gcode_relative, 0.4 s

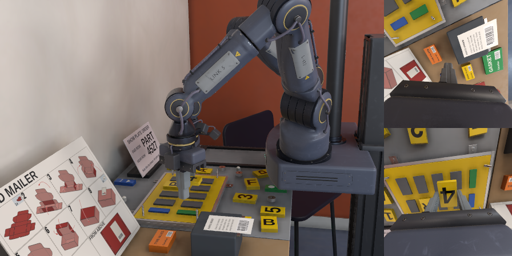R 396 212 892, 0 0 -100, 4 100 0, 43. L 348 461 957, 0 0 -100, -88 47 0, 0. Base. Camera 91 1421 1413, 22 -93 -28, -97 -22 -4

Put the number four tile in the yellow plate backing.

T1 G91 G1 X-10.8 Y25.3 Z-38.6 A-0.4 B0.1 C1.3 S33.1
